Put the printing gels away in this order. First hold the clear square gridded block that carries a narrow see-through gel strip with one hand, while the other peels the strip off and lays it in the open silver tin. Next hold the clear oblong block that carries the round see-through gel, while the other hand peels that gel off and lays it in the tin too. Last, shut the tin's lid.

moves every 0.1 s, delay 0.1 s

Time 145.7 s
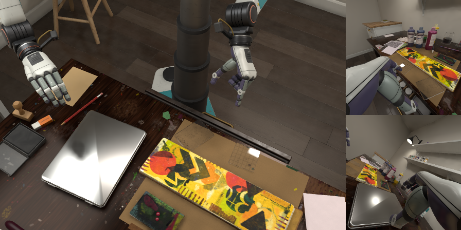C554 R422686399536580452545440433089t515495622i521599620m504600623r488599619l472597601e386591469 L537695409453582467440498580058t515505622i516401620m506463587r492469578l481468570e585655518

hold
Rr500502500
hold
hold
R499499502
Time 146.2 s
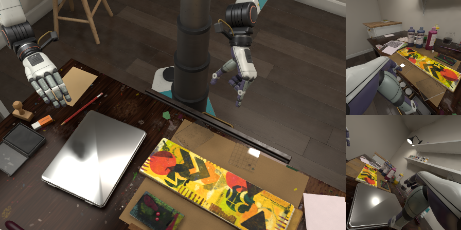C554 R422687398537580452545440434093t515490622i521603619m504605623r487606619l472601599e386591469 L538695409453582467440498580058t515505622i516401620m506463587r492469578l481468570e584655518

R499499503 L500500501
hold
R500500500
hold
hold
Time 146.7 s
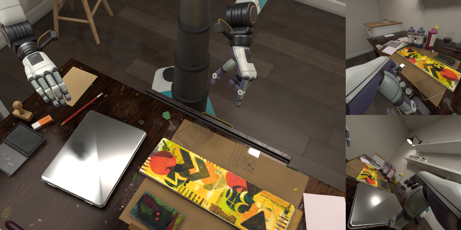C554 R422686399537580452545440434093t515490622i521603619m504605623r487606619l472601599e386591469 L538695409453582467440498580058t515505622i516401620m506463587r492469578l481468570e584655518

hold
hold
hold
hold
hold
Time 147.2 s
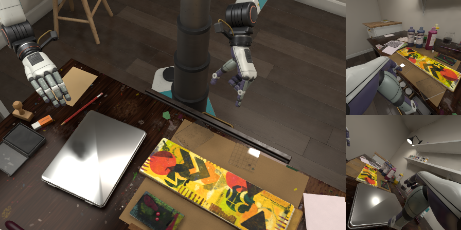C554 R422687399537580452545440434093t515490622i521603619m504605623r487606619l472601599e386591469 L538695409453582467440498580058t515505622i516401620m506463587r492469578l481468570e584655518

hold
hold
hold
hold
hold
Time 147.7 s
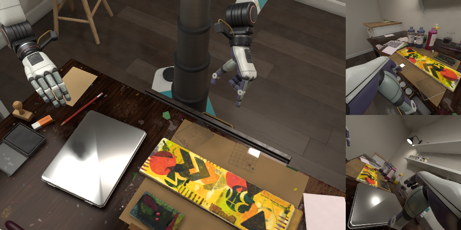C554 R422687399537580452545440434093t515490622i521603619m504605623r487606619l472601599e386591469 L538695409453582467440498580058t515505622i516401620m506463587r492469578l481468570e584655518

done
